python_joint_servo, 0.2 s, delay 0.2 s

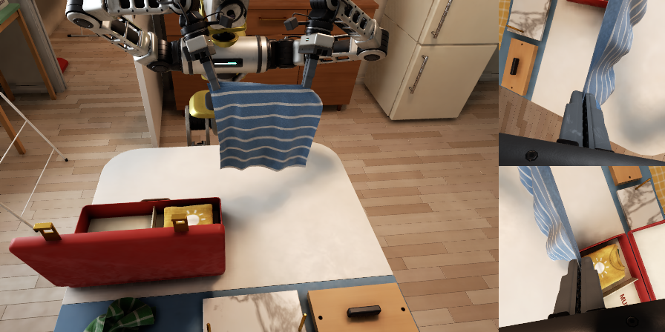R joints 144 34 -101 107 120 -71 -12, 395 -41 400, 42 31 -85, 91 -15 39, 2. L joints 120 55 -71 110 107 -101 -26, 396 201 399, 42 -20 -89, -91 -8 -41, 2. Torso joints 348. Base. Camera 1170 -54 841, -72 10 -68, 11 99 3
right.servo_j([2.514, 0.585, -1.766, 1.860, 2.090, -1.245, -0.208])
right.gripper.move(0.002)
left.servo_j([2.096, 0.968, -1.237, 1.922, 1.869, -1.761, -0.458])
left.gripper.move(0.002)
torso.move(0.348)
base.move(0.000, 0.000, 0.000)

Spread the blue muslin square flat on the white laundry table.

right.servo_j([2.516, 0.588, -1.767, 1.860, 2.089, -1.250, -0.208])
right.gripper.move(0.000)
left.servo_j([2.096, 0.978, -1.236, 1.921, 1.866, -1.768, -0.468])
left.gripper.move(0.005)
